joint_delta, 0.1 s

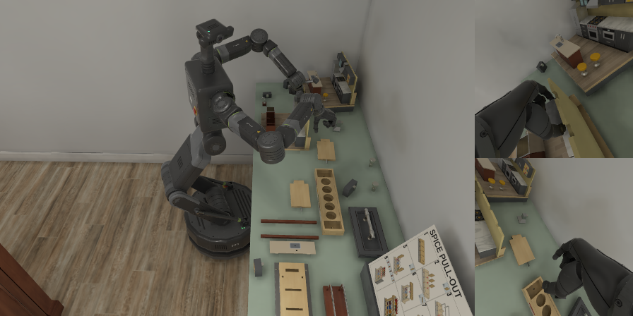R joints 118 79 -107 118 79 -63 33, 440 -334 1071, 0 0 -100, 98 18 0, 34, tips 15 13 124, 15 80 125, 6 44 74, -10 40 66, -22 39 60. L joints 103 7 -119 83 79 -91 145, 525 82 943, 8 -3 -100, -36 -93 0, 35, tips 15 -12 124, 15 -78 125, 6 -45 63, -10 -43 56, -22 -42 51. Torso joints 324. Base. Camera -299 -1438 2124, 20 69 -69, 95 -31 -3

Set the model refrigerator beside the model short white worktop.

Rt500499500i500500500m500500499r500500500l500500500 L501501501501501500499502t500502500i500499500m500500500r500500500l501500500 B500500500
